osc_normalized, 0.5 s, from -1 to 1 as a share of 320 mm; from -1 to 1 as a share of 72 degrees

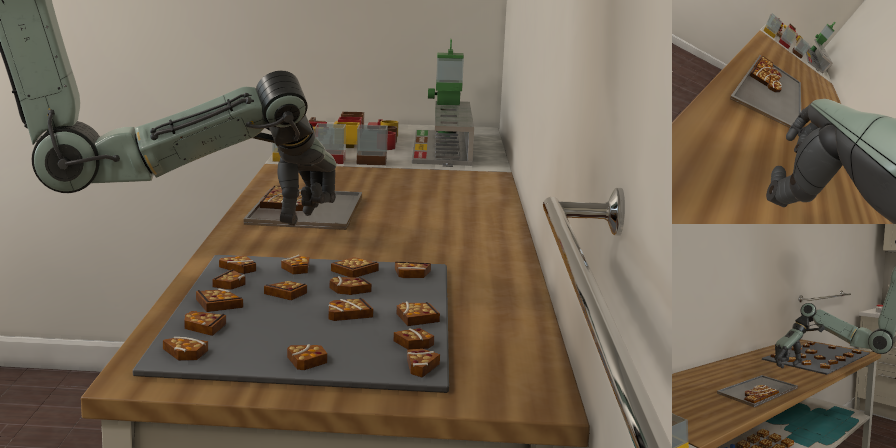R 540 96 42, 1 1 -100, 50 87 1, 32, tips 21 21 132, 21 91 133, 8 52 89, -13 48 79. Base. Camera 331 -1644 513, 15 95 -26, 99 -15 1

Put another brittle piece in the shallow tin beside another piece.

[-0.044, -0.442, 0.001, 0.001, 0.003, -0.180, 0.44, 0.000, 0.000, 0.000, 0.000, 0.000, 0.000, 0.000, 0.000, 0.000, 0.000, 0.000, 0.000, 0.000, 0.000, 0.000]
